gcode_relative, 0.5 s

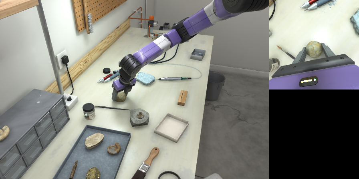R 660 336 21, 42 8 -90, 18 -98 0, 63. Camera -214 661 722, 74 -35 -58, -44 -90 -1

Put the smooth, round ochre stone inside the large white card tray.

G91 G1 X-1.3 Y-0.2 Z13.8 A0.0 B0.0 C0.0 S52.5
